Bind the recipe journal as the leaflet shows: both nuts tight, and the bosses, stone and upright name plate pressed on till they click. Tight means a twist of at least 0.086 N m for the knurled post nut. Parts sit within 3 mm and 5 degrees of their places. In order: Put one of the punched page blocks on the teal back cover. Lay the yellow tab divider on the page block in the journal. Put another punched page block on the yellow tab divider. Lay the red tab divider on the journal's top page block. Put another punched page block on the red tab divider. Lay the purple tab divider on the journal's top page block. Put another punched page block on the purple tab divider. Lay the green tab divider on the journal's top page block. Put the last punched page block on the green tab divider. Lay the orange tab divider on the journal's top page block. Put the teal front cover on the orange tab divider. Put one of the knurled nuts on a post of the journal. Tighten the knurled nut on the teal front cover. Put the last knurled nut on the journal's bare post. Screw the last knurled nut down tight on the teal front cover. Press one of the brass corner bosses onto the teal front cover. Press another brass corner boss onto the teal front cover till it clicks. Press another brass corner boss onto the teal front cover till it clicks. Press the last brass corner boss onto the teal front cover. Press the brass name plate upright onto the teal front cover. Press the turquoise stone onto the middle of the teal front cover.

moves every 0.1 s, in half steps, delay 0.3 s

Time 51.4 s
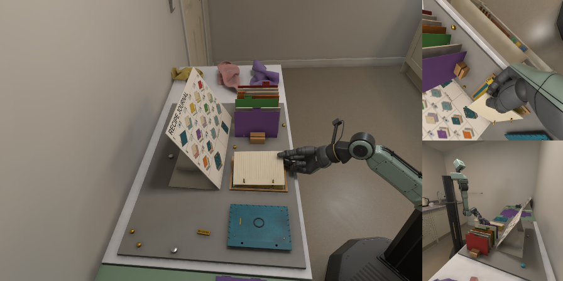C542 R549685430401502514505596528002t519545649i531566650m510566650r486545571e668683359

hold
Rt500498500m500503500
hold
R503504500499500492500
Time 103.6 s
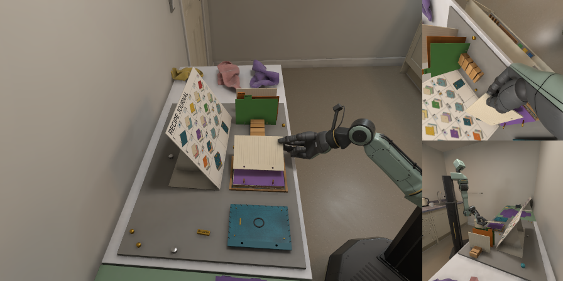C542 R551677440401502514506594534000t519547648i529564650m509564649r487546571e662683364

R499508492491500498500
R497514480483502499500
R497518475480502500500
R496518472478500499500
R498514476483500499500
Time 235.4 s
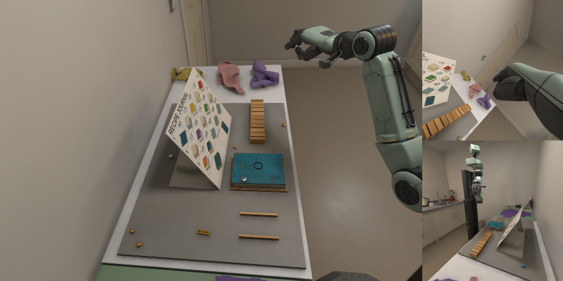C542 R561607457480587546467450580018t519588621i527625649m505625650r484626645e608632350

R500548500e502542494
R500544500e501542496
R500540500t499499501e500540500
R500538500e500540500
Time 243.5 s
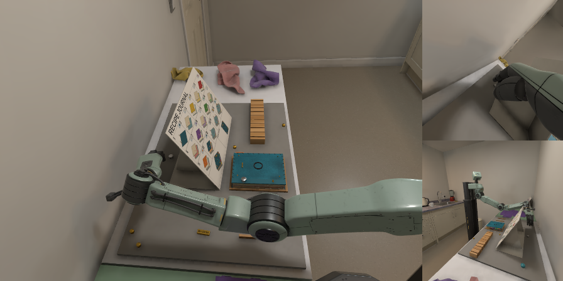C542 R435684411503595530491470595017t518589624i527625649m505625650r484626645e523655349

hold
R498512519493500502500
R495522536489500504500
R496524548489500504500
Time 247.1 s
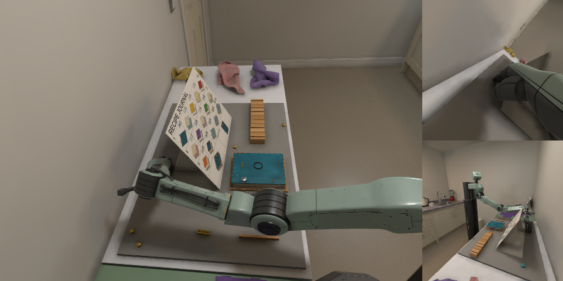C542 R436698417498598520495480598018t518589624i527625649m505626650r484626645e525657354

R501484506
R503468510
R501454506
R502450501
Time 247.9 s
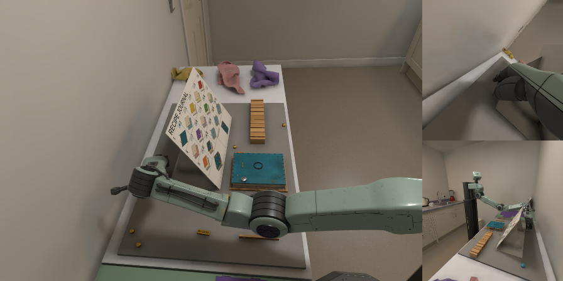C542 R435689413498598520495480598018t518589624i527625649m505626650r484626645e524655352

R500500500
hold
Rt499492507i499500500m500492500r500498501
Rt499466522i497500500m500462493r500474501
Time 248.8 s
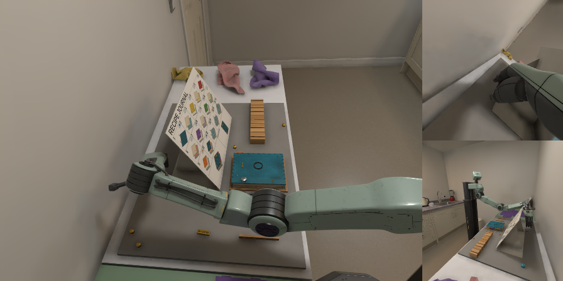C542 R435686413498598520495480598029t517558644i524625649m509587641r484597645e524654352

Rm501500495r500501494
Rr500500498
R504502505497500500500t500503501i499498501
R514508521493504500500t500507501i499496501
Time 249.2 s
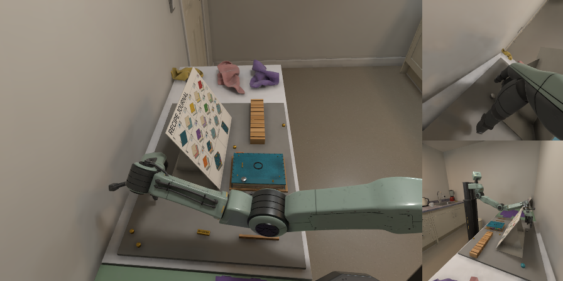C542 R435686413498598520495480598081t519489648i521626648m507553592r487548582e524654352

R525512540486506499500t500510501i499493501
R534514554480508500500t500511500i500490501
R537512557480510500500t500510500i500489500
R527514541486506499500t500510500i500490500
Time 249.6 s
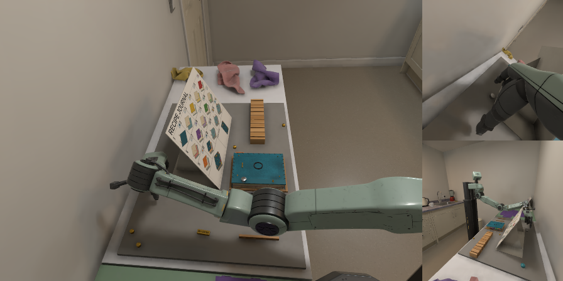C542 R436686415498598518496482598078t519490648i520622649m508553590r487548580e524654354

R514514524491504498500t500510500i500490500
R505510509t500510496i500490495
Rt501511488i501489489
Rt502510484i502490485
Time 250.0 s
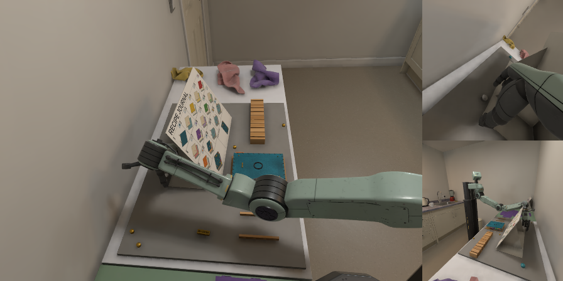C542 R443690425499600505502495600058t519504649i519609650m508553590r487548579e526652363

Ri502491485
Rt502506490i502491491
Rt501507495i501491496
R502498501500496500500t500507497i500497499
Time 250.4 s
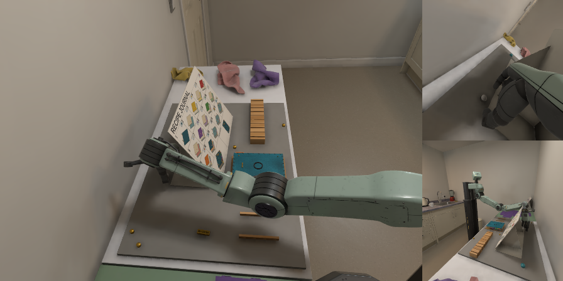C542 R444691426500600503503497600036t520518639i521594640m508553590r487548579e526651364

R502494501500490500500t500508499i500497500
R502496501500488500500t499497501i500499499
R502500501500490500500t500498500i501494498m500500497r500501498
R502504501500494500500t500502498i501492497m500499496r500500496
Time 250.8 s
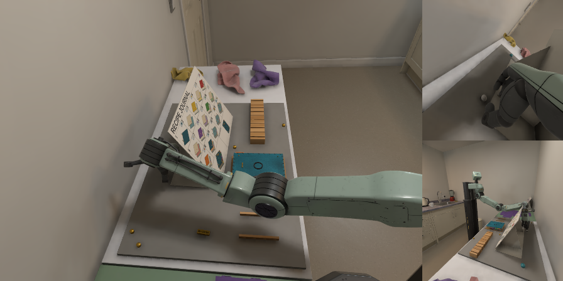C542 R444691426500600503501497600023t522526629i522584631m508553590r487548579e526652364

Rt501506497i501492498
Rt501507498m500500496r500500496
Rt501505499m500500496r500500497
Rt500500502i499506503m500501504r500500504
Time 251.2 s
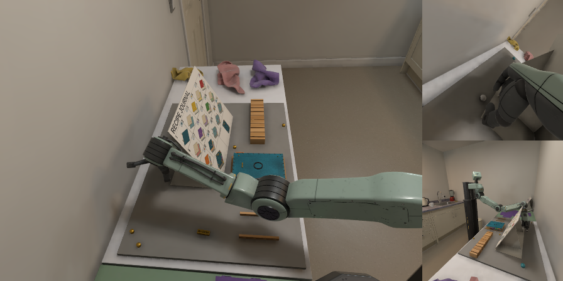C542 R444691426500600503494497600020t522527629i523579629m508553588r487549578e528655364

R494508501r500500506
R486522499
R484530498
R490528500
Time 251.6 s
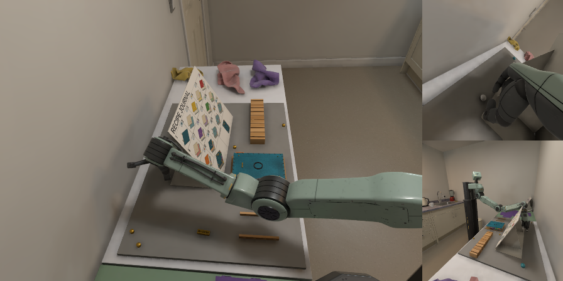C542 R444691426500600503494497600011t523534627i524575628m508552584r487548574e528655364

R496522499
R498520499
R500516500
hold
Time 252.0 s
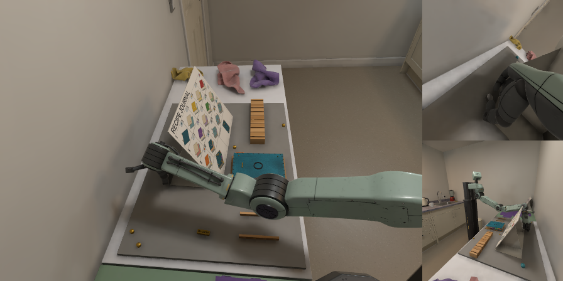C542 R441697426501600503494497600016t522532629i523581631m508553590r487549580e527653364

hold
hold
hold
R500502500t500504500i500496500
Rt500505500i500495500
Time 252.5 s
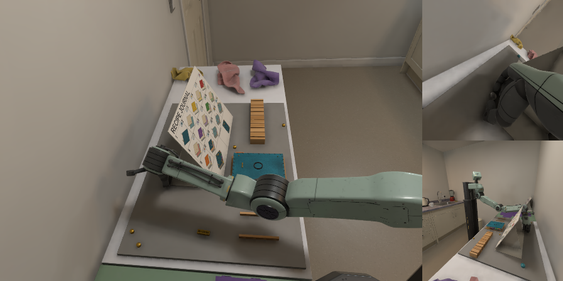C542 R441699426500600503494497600016t522531629i523581631m508553590r487549580e527654364

Ri501495500
Rt500503500i501495500
Ri501495500
Rt500502500i500495500
Rt500502500i500495500
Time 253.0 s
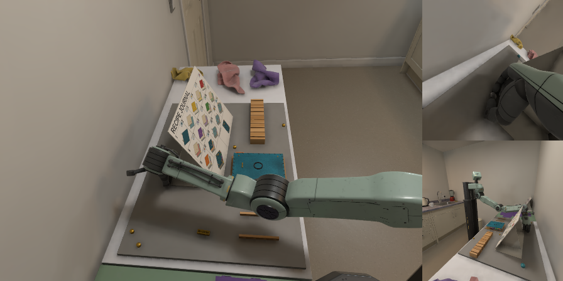C542 R441699426500600503494497600009t522536629i524576631m508553590r487549580e527654364

Rt500499500i500499500
Rt500500499i500499499m500499498r500500498
Rm500499496r500500496
Rt500503499i500498499
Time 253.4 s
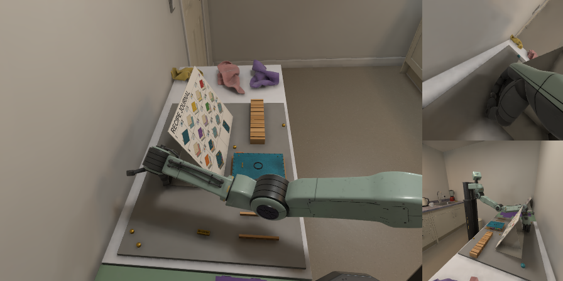C542 R441699426500600503494497600006t522537629i524571631m508553590r487549580e527654364

Rm500500496r500500496
hold
hold
R500488500m500500498r500501499
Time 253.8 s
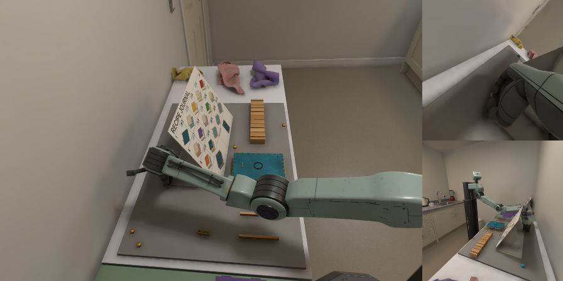C542 R441700426500600503494497600005t522537628i524571630m508552586r487549576e527654364

R498476499500498500500
R491464495501496498500
R480456490504494495500
R464436485508490493500
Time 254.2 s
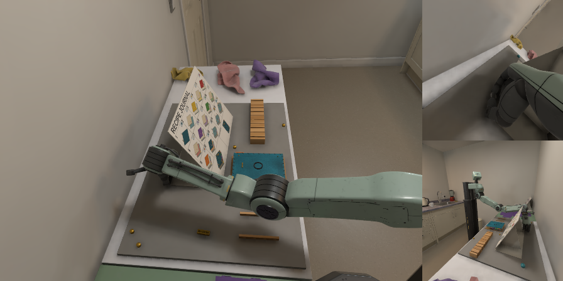C542 R441698426500600503494497600005t522537628i524571630m508552583r487549574e527654364

R453420479512484491500
R453406479513480493500
R461402482514476495500
R469396491512472497500
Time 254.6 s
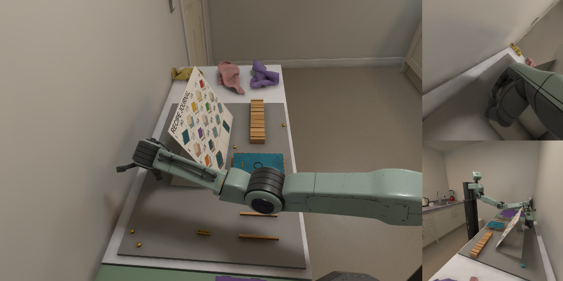C542 R435686424504600507487493599005t522537628i524571630m508552582r487550574e523645363

R478396499513470500500
R494406505510472503500
R505418509509474505500
R515424514508474506500
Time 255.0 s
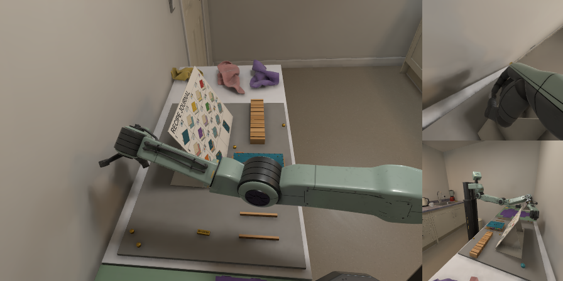C542 R427664421505598519468484593005t522537628i524571630m508552582r487550574e519632360

R524430518505474506500
R531436522504474508500
R542440527504474511500
R551442532503472512500
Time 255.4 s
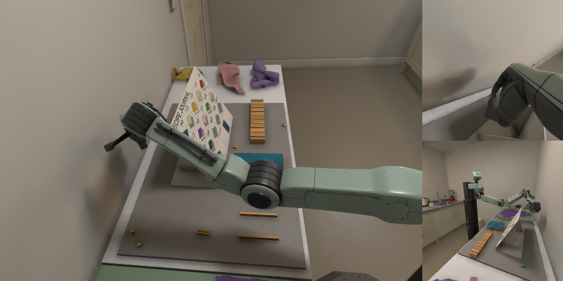C542 R429645424497597526450476583005t522537628i524571630m508552582r487550574e521637362

R563444539500472513500
R577448544499472514500
R590456547499470517500
R597466547497472518500
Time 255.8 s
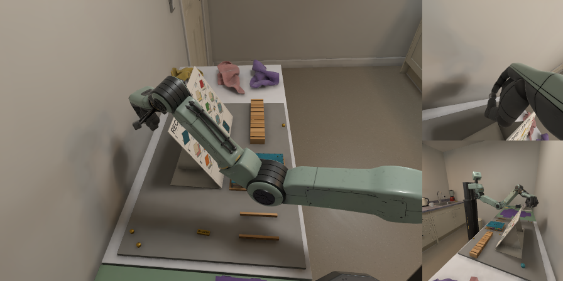C542 R438632430483595527436469570005t522537628i524571630m508552582r487550574e526645369

R600476547495476516500
R604488545495480516500
R605498541496482515500
R606506536495484514500
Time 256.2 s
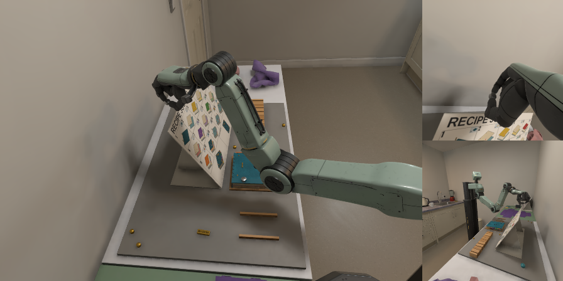C542 R457622440466591522427460555005t522537628i524571630m508552582r487550574e537653384

R608516530494488511500
R606530523495494509500
R603540514497498508500
R597550502496504505500
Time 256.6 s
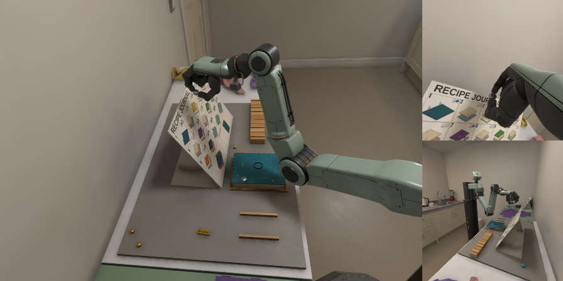C542 R480622448453587516426452546005t522537628i524571630m508552582r487550574e555662398

R590562488499508502500
R578572474501514498500
R565578464502520494500
R554582456502524491500
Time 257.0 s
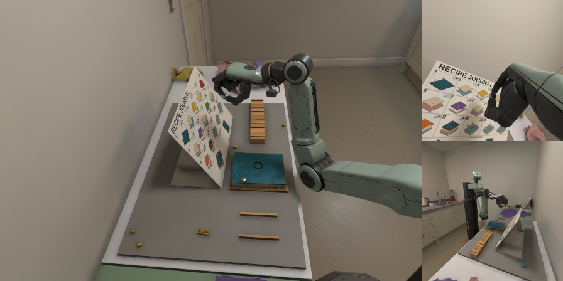C542 R502631450448584516429448547005t522537628i524571630m508552582r487550574e572675401

R543586447503524490500
R534586443506524489500
R526576447506524489500
R516556459505518491500
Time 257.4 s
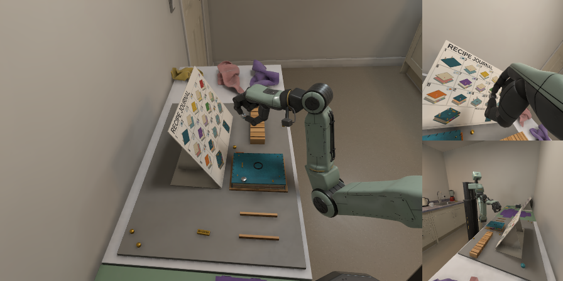C542 R516648442454585526435448556005t522537628i524571630m508552582r487550574e581692388

R510538475503512492500
R506518489
R501506498
R500500500498500499500
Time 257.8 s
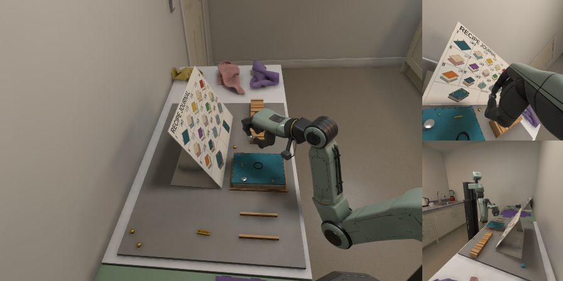C542 R521661432464586537441449562005t522537628i524571630m508552582r487550574e586705368

R498500499
hold
hold
hold
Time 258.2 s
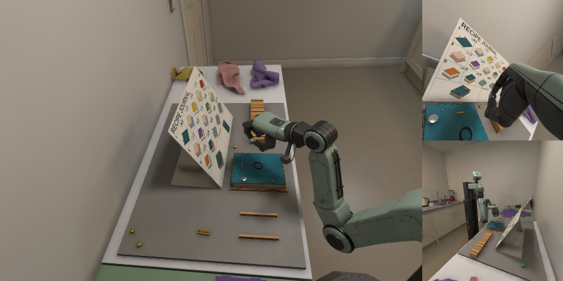C542 R522663431466586537441450563005t522537628i524571630m508552582r487550574e587706365

R500498500
R500492500e499492502
R500482500e500482500
R500476500e500474500
R500470500e501470498
R500464500e500462500
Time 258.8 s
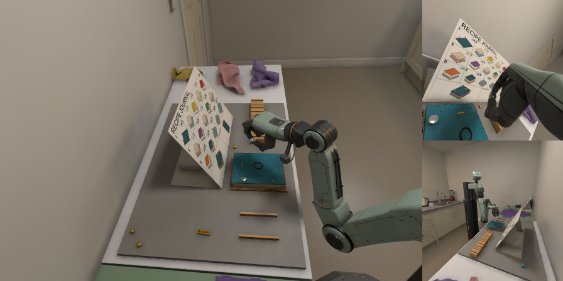C542 R522662431466587537441450563005t522537628i524571630m508552582r487550574e586705366

R500456500e499458502
R500452500e495454506
R500452500e495456506
R501456498e496458505
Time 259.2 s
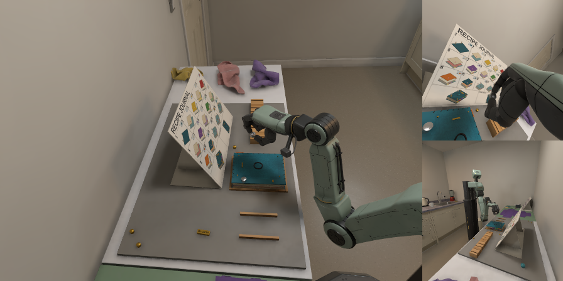C542 R522655431466587537441450563005t522537628i524571630m508552582r487550574e586698366

R501458498e499460502
R500460500e500460500
R500460500e500460500
R500462500e501462498
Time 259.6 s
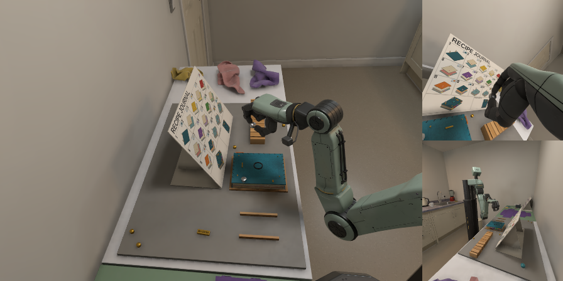C542 R522645431466587537441450563005t522537628i524571630m508552582r487550574e585689367

R500460500e500460500
R500462500e501460498
R500460500e500460500
R500460500e500460500
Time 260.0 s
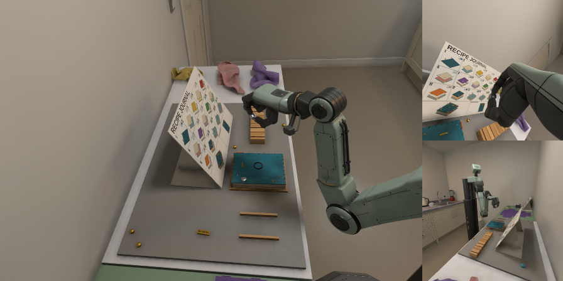C542 R522636431466587537441450563005t522537628i524571630m508552582r487550574e585680367

R500460500e501460498
R500458500e500458500
R501460498e500460500
R501462498e500462500
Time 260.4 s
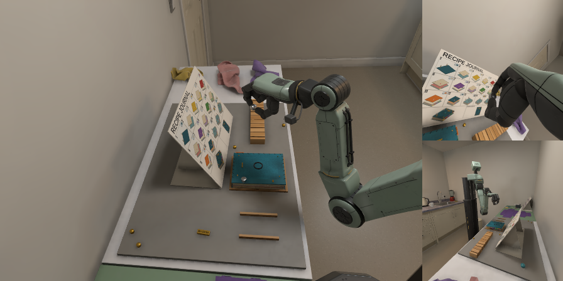C542 R522627431466587537441450563005t522537628i524571630m508552582r487550574e585671367

R500462500e500462500
R500460500e500460500
R500462500e501460498
R500460500e500460500
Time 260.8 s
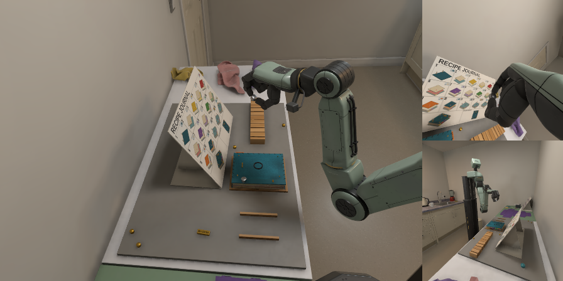C542 R522618431466587537441450563005t522537628i524571630m508552582r487550574e585662367

R500460500e500460500
R500458500e499460502
R500462500e500460500
R500460500t501502499e500460500
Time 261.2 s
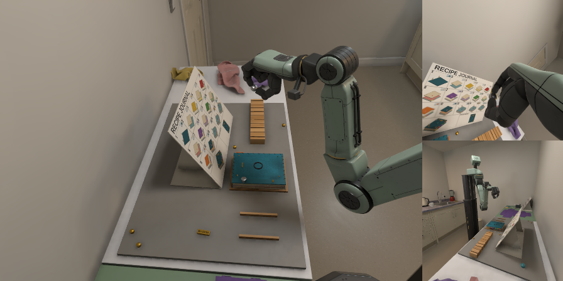C542 R522609431466587537441450563005t522537628i524571630m508552582r487550574e585653367

R500460500e500460500
R500460500e500460500
R500462500e501462498
R501460498e500460500
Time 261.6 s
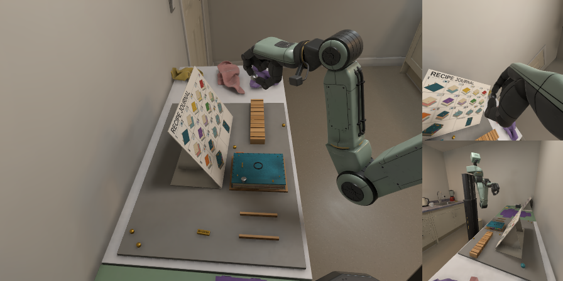C542 R522601431466587537441450563005t522537628i524571630m508552582r487550574e585644367

R501460498e500460500
R498462499e501460498
R498460499e500460500
R500460500e500460500
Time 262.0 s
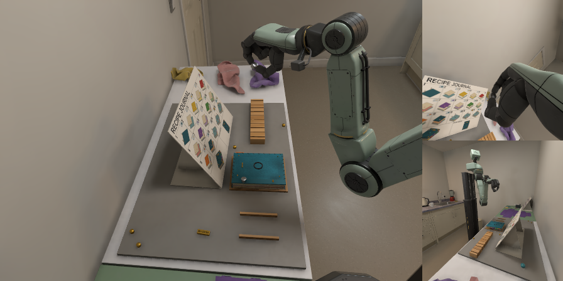C542 R522592431466587537441450563005t522538628i524571630m508552582r487550574e585635367

R500462500e501462498
R500468500e505464494
R500474500e509468492
R500482500e506478495
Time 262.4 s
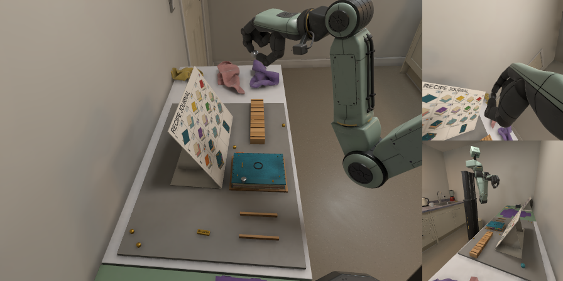C542 R522583431466587537441450563005t522538628i524571630m508552582r487550574e585627367

R500488500e501488498
R500494500
hold
hold
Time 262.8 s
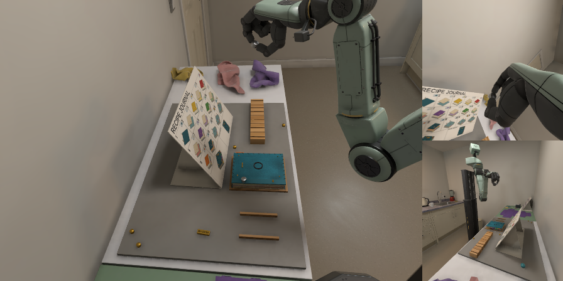C542 R522577431466587537441450563005t522538628i524571630m508552582r487550574e587620365

R501502498
R505522494497498498500
R507546490496496495500
R511572486493494492500
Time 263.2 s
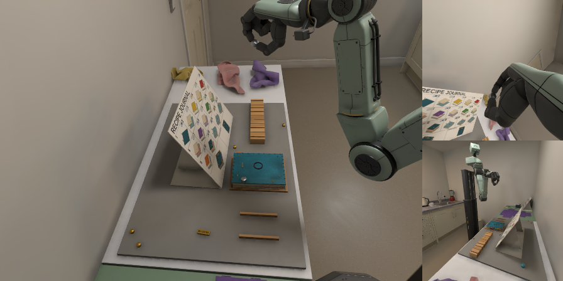C542 R522577431466587537441450563005t522538628i524571630m508552582r487550574e587619365

R513588483492494491500
R516596482492494491500
R516598482492492491500
R516598482493492490500
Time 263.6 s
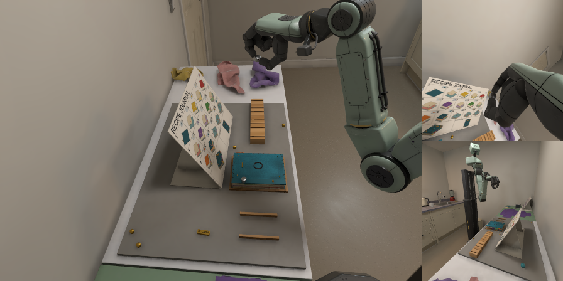C542 R524589429469589532437455563005t522538628i524571630m508552582r487550574e592623360

R515598481493494490500
R515598481490494490500
R515596481490492490500
R516596482493492490500
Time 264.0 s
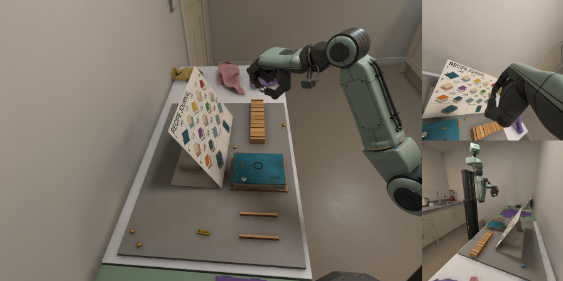C542 R528611424474593525430464562005t522538628i524571630m508552582r487550574e603628347

R515598481493494490500
R515598481492494491500
R515598481492492491500
R515596481491492488500
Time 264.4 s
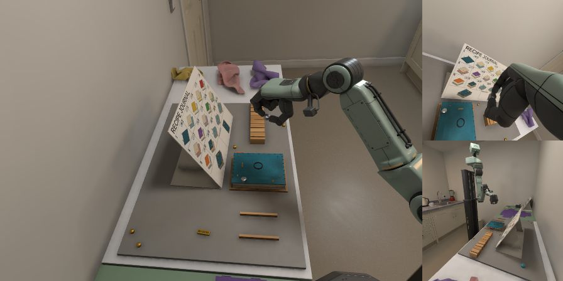C542 R531633420481596518424474560005t522538628i524571630m508552582r487550574e611630337

R516596482491494488500
R515598481492494491500
R513598483492494491500
R515594484493494490500
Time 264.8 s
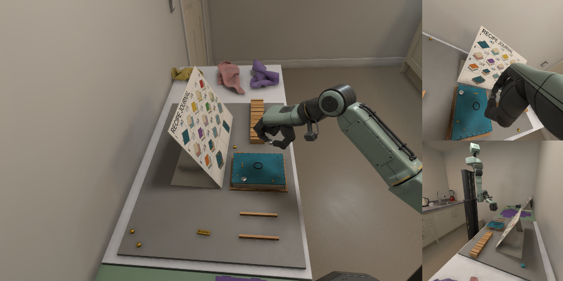C542 R535655415488599510419484557005t522538628i524571630m508552582r487550574e616630330

R514584485495494491500
R510564487496496495500
R506544492497498498500t500501500i500497499
R502522497
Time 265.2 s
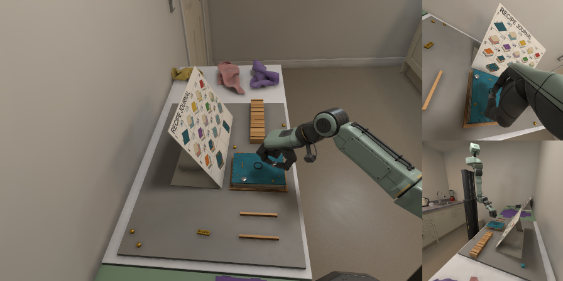C542 R538677411495600504416494553005t522538628i524571630m508552582r487550574e618630327

hold
hold
R492506491
R485514486
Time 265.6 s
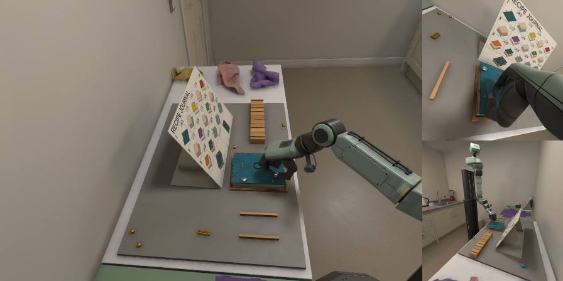C542 R539685410497600502415497552005t522537629i524571630m508552582r487550574e618630326

R490516490
R496510495500504500500
R500506497500514500500
R501504498500520500500
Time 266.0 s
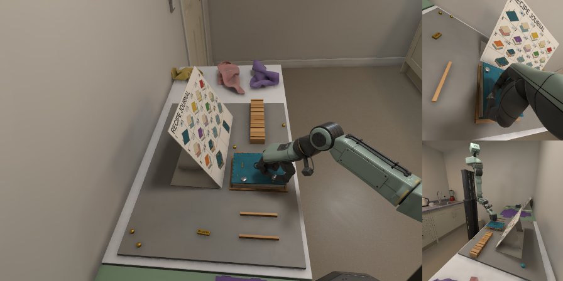C542 R537687408497600502415497552005t522537629i524571630m508552582r487550574e619630326

R501502498500524500500
R500500500502528501500
R500500500502530501500
R502502501500528500500
